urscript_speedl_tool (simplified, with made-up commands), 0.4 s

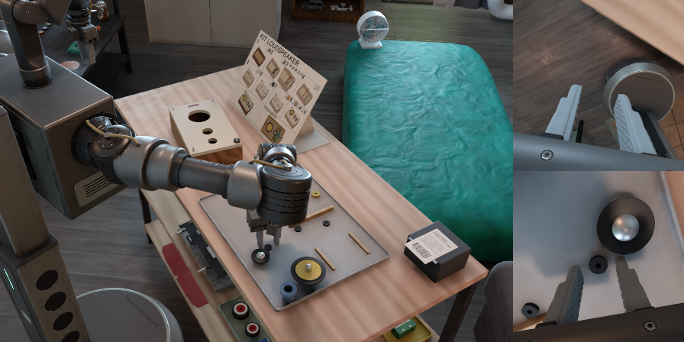R 39 1062 978, 0 100 0, -96 0 -27, 35. L -556 840 1596, 0 100 0, 72 0 -70, 36. Base. Camera 1892, 0 64 77, 100 -1 0

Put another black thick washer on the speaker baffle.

right: speedl(in_tool([-0.004, -0.001, 0.001, 0.00, 0.00, 0.00]), a=5)
right: rq_move(174)
left: speedl(in_tool([0.000, 0.000, 0.000, 0.00, 0.00, 0.00]), a=5)
left: rq_move(171)
set_base([0.000, 0.000, 0.000])
